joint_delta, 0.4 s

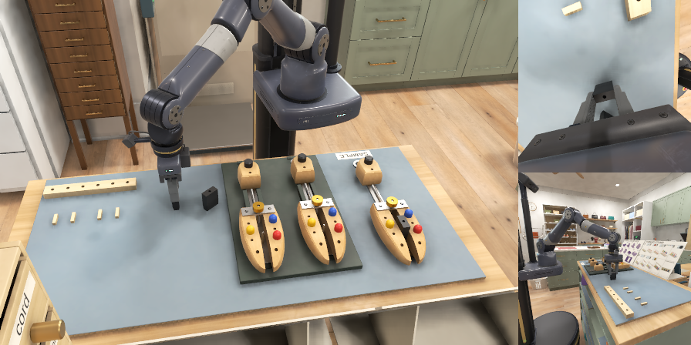R joints 53 59 51 0 69 46, 422 -482 58, 0 0 -100, -99 17 0, 35. Torso joints 541. Base. Camera 1218 -551 766, -72 25 -64, 32 95 1

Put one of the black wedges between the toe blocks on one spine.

R475459470500571525494 B500500500
